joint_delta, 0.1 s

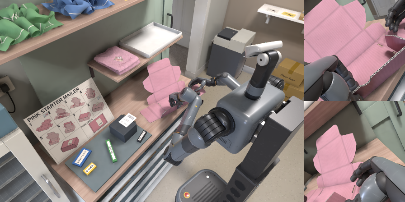R joints -9 26 5 112 87 -55 17, 511 -197 914, 3 94 -33, 100 -4 -1, 40, tips 17 19 123, 26 75 124, 6 75 125, -15 76 121. L joints 17 20 -52 119 -5 -88 53, 473 -3 899, 3 -1 -100, -99 13 -3, 0, tips 17 -23 123, 23 -37 119, 6 -39 120, -13 -47 121. Torso joints 682. Base. Camera -211 750 1933, 55 -44 -71, -62 -78 0

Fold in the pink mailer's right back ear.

R558528541411553458465499t501500500i500500500m500500500r500500500 L500501498494502502499500t502476492i499509494m500501499r500500500 B500500500
